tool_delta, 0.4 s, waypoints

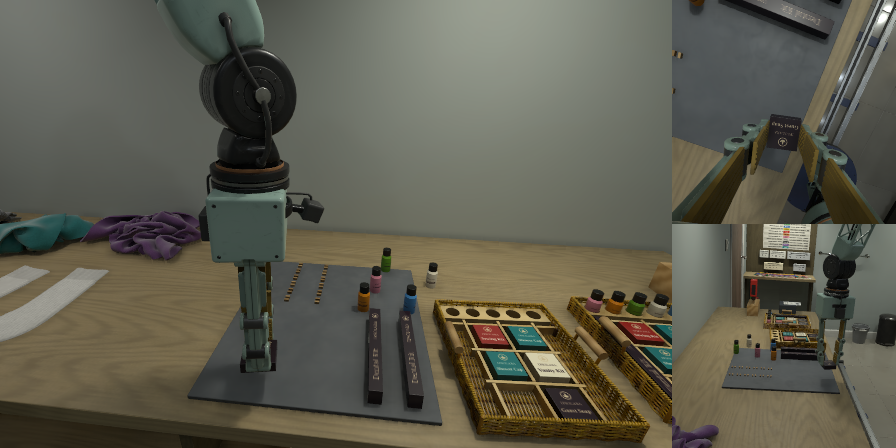R -104 349 385, -3 100 1, 11 1 -99, 46. Base. Camera 442, 1 39 92, 100 -2 0

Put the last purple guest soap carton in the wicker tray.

R604522498500503554492 B500500500
